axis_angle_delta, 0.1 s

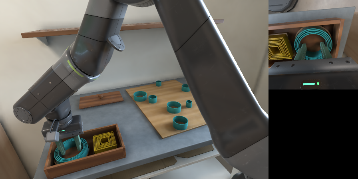R 399 427 38, 7 0 -100, -1 100 0, 41. Base. Camera -43 304 437, 88 -23 -42, -28 -96 -5

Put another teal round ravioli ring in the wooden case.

position: 0.5 -0.5 2.3; rotation: 0.51 -0.26 -0.82 0.1
